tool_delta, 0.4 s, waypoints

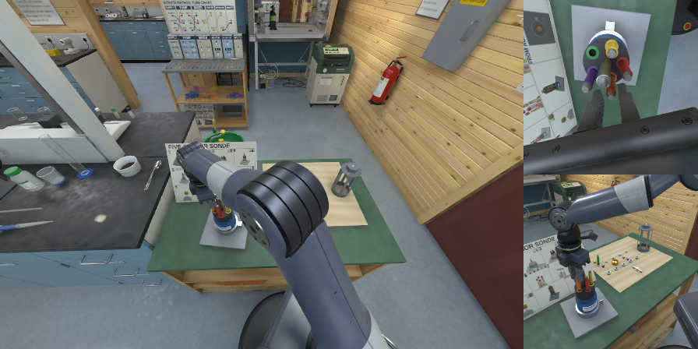R -186 550 352, 0 100 0, 29 0 -96, 23. Base. Head 33 49. Camera 774, 0 75 66, 100 0 0

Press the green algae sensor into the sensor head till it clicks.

R530504454500500488505 B500500500 E499500
